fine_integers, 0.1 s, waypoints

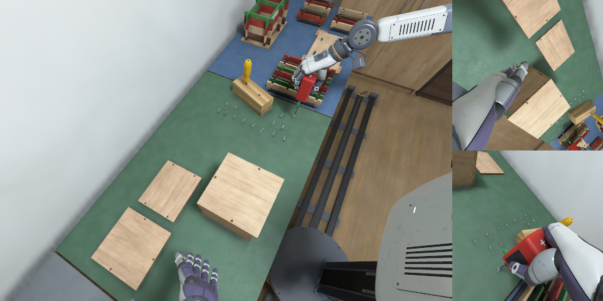R 417 -458 181, -1 6 -100, 91 41 2, 32, tips 32 24 123, 19 75 126, 4 68 124, -13 66 122, -27 68 110. L 446 160 268, 15 -95 -26, -28 -29 91, 31, tips 56 -103 74, 27 -145 95, 4 -154 102, -18 -145 97, -40 -123 85. Base. Camera 376 175 773, 26 -40 -88, -87 -49 -3
41731,-45829,18131,-16876,-26018,-767,3172,3199,2443,12314,1871,7462,12565,381,6767,12414,-1251,6587,12166,-2711,6781,10956,44587,15981,26753,18419,-1598,3345,3098,5584,-10341,7427,2660,-14525,9510,428,-15354,10193,-1762,-14513,9743,-4034,-12295,8475,0,0,0

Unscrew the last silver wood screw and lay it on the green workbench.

41936,-44516,18174,-16825,-25939,-636,1728,2895,6132,10911,1999,4892,11843,467,5771,12020,-1253,6583,12169,-2701,6778,10957,44658,15916,26753,18404,-1620,3354,3148,5633,-10345,7465,2653,-14403,9677,398,-15284,10259,-1756,-14511,9748,-4040,-12351,8419,-1,25,0
